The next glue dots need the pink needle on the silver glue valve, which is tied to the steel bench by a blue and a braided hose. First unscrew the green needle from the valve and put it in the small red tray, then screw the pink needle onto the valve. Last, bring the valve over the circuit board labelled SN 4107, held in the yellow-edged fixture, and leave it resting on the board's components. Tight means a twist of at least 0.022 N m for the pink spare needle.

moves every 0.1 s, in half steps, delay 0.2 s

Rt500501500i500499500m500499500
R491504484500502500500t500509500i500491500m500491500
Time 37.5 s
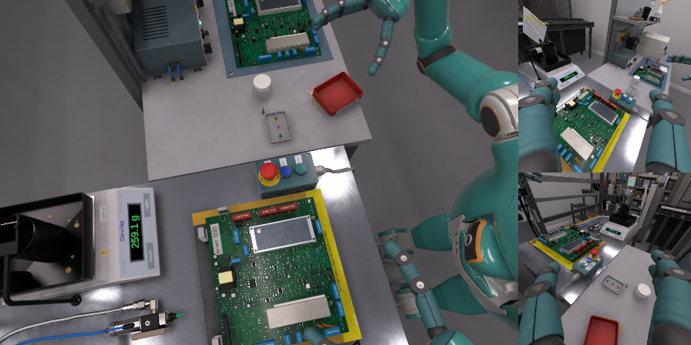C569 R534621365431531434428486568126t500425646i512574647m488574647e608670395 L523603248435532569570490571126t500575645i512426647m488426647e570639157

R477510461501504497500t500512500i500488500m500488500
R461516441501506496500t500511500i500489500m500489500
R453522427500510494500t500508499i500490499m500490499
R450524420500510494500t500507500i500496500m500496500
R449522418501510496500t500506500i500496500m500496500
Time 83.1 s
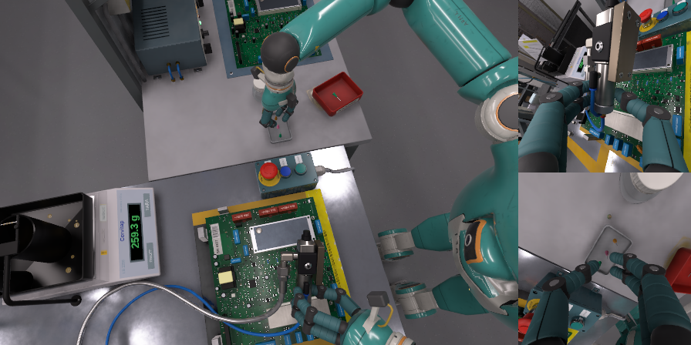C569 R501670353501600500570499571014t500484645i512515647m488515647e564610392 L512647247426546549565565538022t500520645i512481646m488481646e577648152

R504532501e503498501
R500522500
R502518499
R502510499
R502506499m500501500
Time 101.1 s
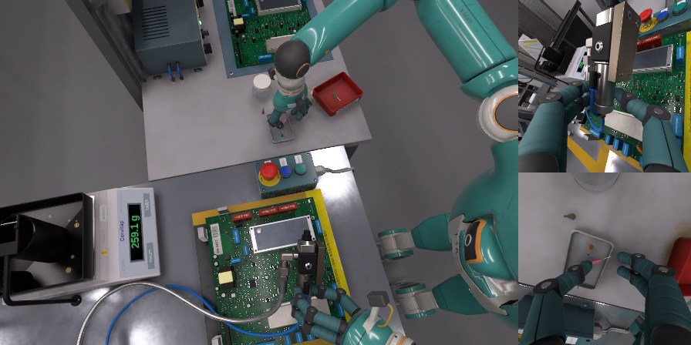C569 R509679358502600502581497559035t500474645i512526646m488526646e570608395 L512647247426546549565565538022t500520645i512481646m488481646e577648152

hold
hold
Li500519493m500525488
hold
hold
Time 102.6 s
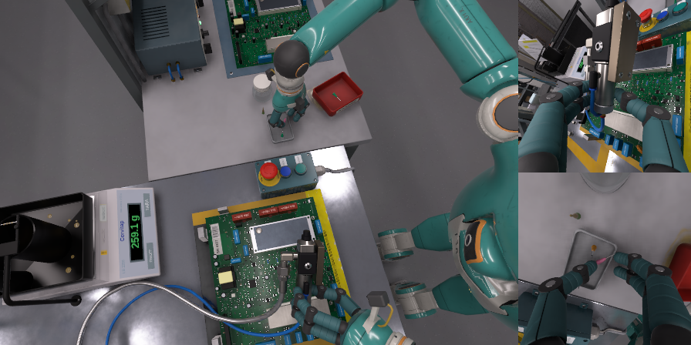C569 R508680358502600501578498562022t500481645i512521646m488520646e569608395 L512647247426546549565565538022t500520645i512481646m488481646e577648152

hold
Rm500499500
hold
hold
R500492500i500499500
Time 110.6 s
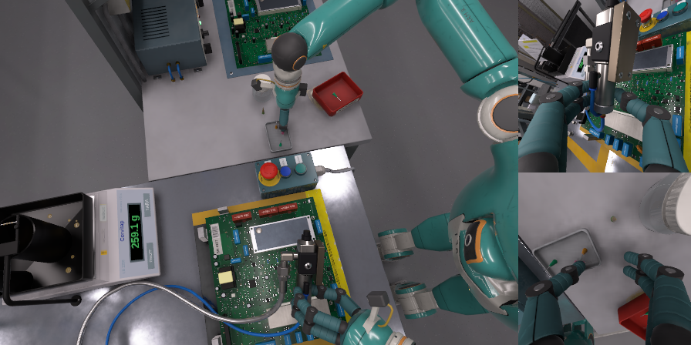C569 R506678361500600500513500599054t500463645i512535647m488535647e570608395 L512647247426546549565565538022t500520645i512481646m488481646e577648152

R502500499
hold
hold
hold
R502502506t500499500
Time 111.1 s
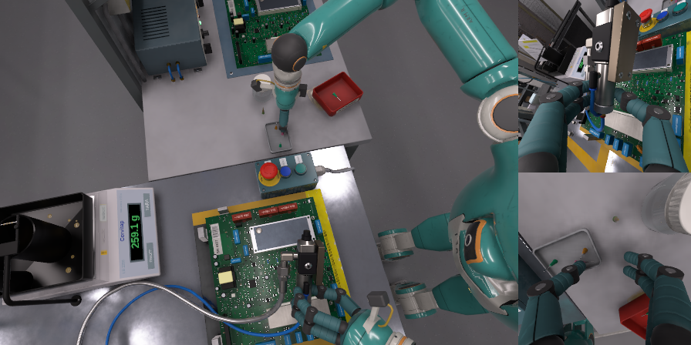C569 R506678360500600500513500599054t500464646i512535647m488535647e570608395 L512647247426546549565565538022t500520645i512481646m488481646e577648152

R501502510
R501502510t500500499
R501502508
R501502504
R501500497
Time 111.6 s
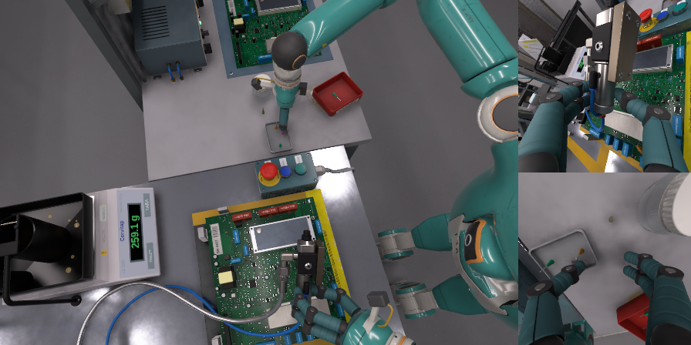C569 R506678362500600500513500599055t500463646i512535647m488535647e571608395 L512647247426546549565565538022t500520645i512481646m488481646e577648152

R500500494
R500500494501500502500
R500500494
hold
R499500496
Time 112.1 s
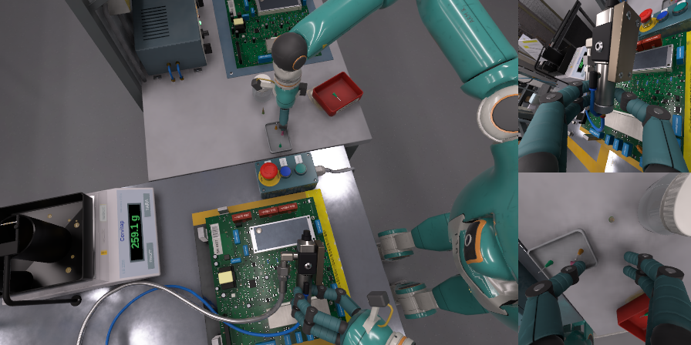C569 R506679361500600500513500599054t500464645i512535647m488535647e571608395 L512647247426546549565565538022t500520645i512481646m488481646e577648152

R498500494
Rt500499501
hold
hold
R502500499
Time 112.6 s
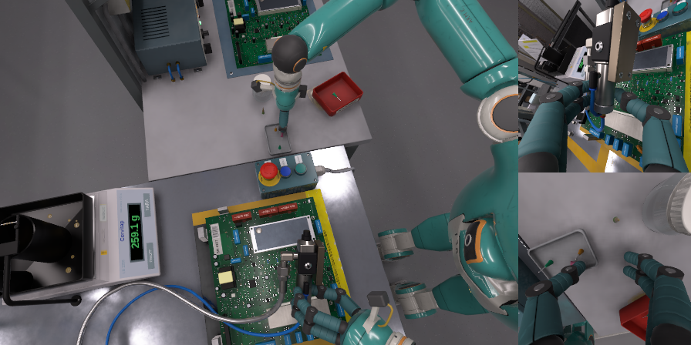C569 R506679360500600500513500599054t500464645i512535647m488535647e570608395 L512647247426546549565565538022t500520645i512481646m488481646e577648152

hold
hold
Rt500499500
hold
R500500500
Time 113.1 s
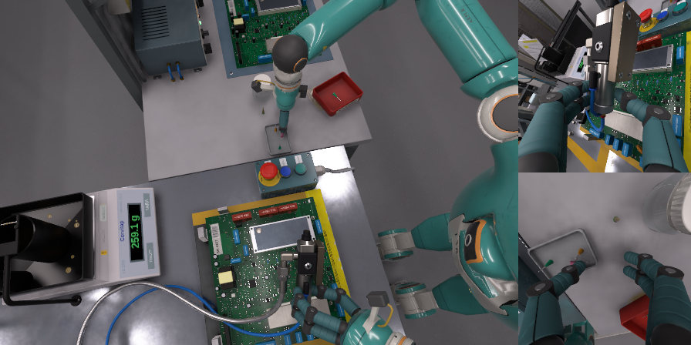C569 R506678360499600500513500599054t500464646i512535647m488535647e570608395 L512647247426546549565565538022t500520645i512481646m488481646e577648152

R498500501
R496500501
R496500499
R496500499
R496500499t500499499
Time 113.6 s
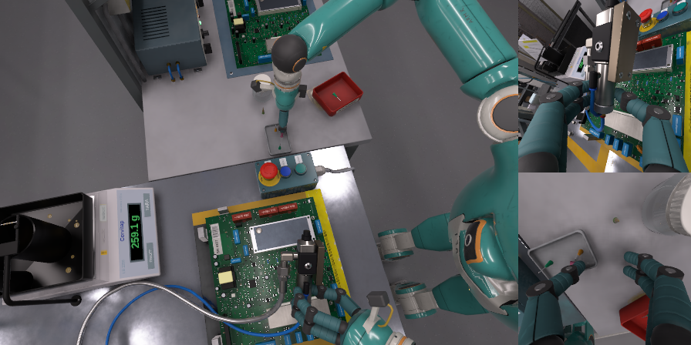C569 R505679360500600500513500599055t500463646i512535647m488535647e570608395 L512647247426546549565565538022t500520645i512481646m488481646e577648152

R496500501
R496500501
R496500499t500501500
hold
Re497494497
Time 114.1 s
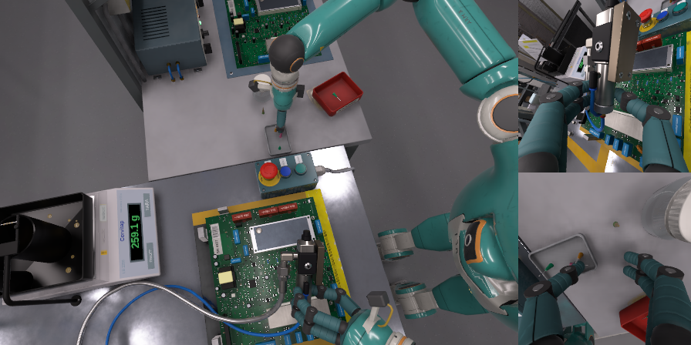C569 R504679360500600500513500599055t500462645i512535647m488535647e569609395 L512647247426546549565565538022t500520645i512481646m488481646e577648152

hold
hold
R501500502
hold
hold
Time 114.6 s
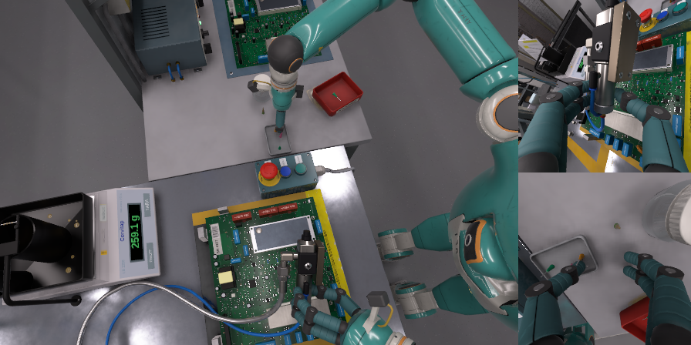C569 R504679360500600500514500599054t500463645i512535647m488535647e568609394 L512647247426546549565565538022t500520645i512481646m488481646e577648152

hold
R504498501
R507498502
R506498506
R506498513
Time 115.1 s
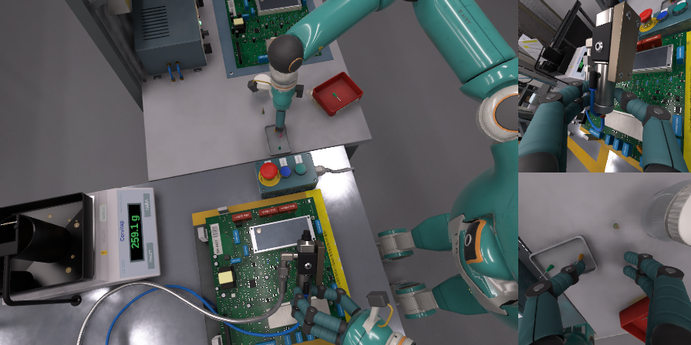C569 R504679360500600500513500599054t500463645i512535647m488535647e569608394 L512647247426546549565565538022t500520645i512481646m488481646e577648152

R507500515
R507500515
R505500515
R504500513
R504500511
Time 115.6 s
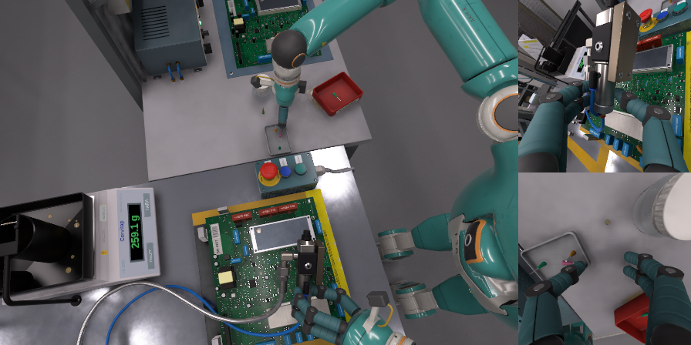C569 R505678363499600500513500599054t500463645i512535647m488535647e571607395 L512647247426546549565565538022t500520645i512481646m488481646e577648152

R504500511
R504500511
R506500511
R506500513
R504500513
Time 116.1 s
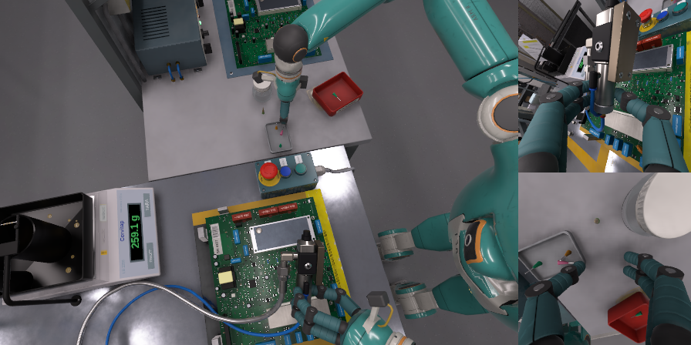C569 R507678367499600500513500599054t500463645i512535647m488535647e573605396 L512647247426546549565565538022t500520645i512481646m488481646e577648152

R504500513
R506500513
R506500511
R503500509
R501498504
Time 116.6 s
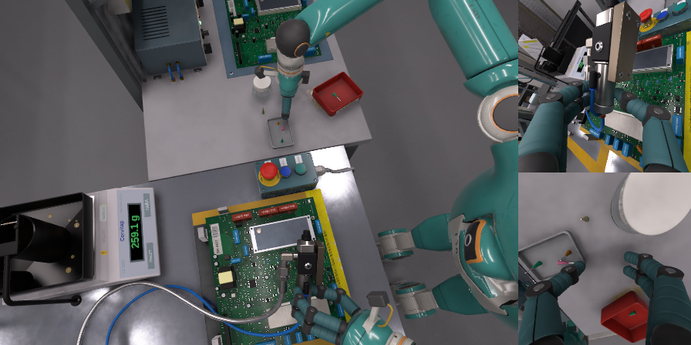C569 R508678370499600500513500599054t500463645i512535647m488535647e575604397 L512647247426546549565565538022t500520645i512481646m488481646e577648152

R500496500t500500501
R499488498
R499478498
R499468498
R499464498
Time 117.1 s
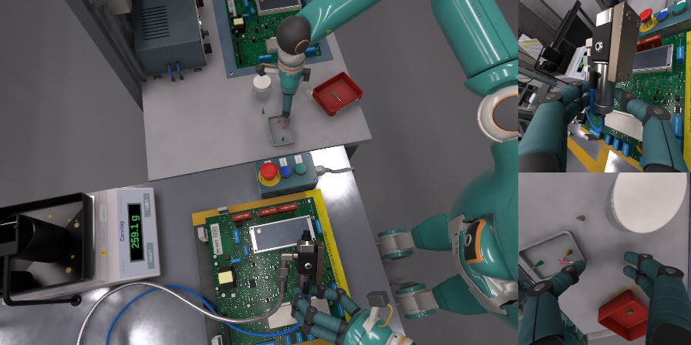C569 R508677371499600500513500599055t500463646i512535647m488535647e576603397 L512647247426546549565565538022t500520645i512481646m488481646e577648152

R499468498
R500478500t500500499
R500488500
R500494500
hold
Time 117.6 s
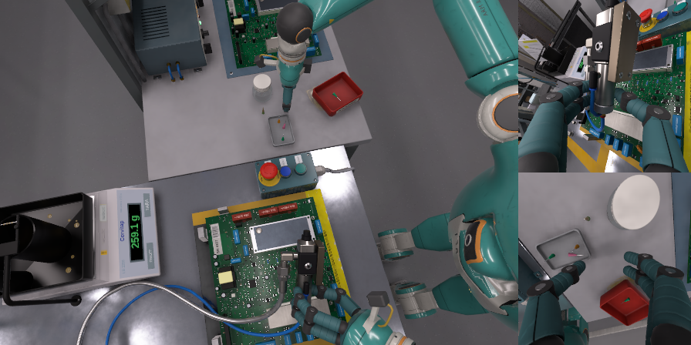C569 R508670370499600500513500599054t500463646i512535647m488535647e577602397 L512647247426546549565565538022t500520645i512481646m488481646e577648152

R500498500
hold
hold
hold
R505508484499504498500
R508518468499510498500
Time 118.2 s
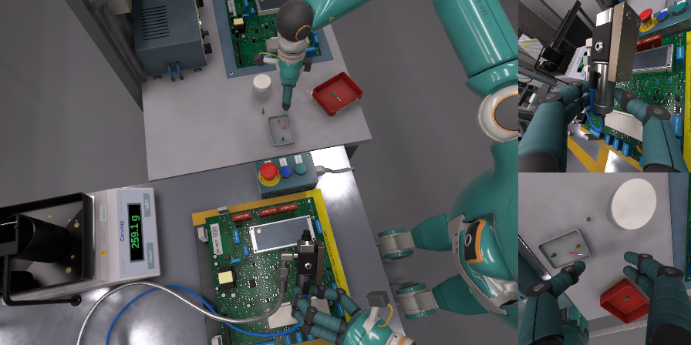C569 R508668370499600500513500599054t500463645i512535647m488535647e577602397 L512647247426546549565565538022t500520645i512481646m488481646e577648152

R509522463500510500500
R508524468500508500500
R506524479500506500500
R503524491
R501520497
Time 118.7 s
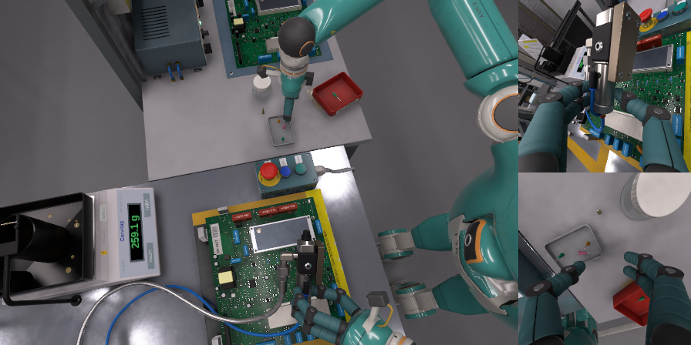C569 R509673363500600500520500598054t500463645i512535647m488535647e575604396 L512647247426546549565565538022t500520645i512481646m488481646e577648152

R502516499
hold
R500504500
hold
hold
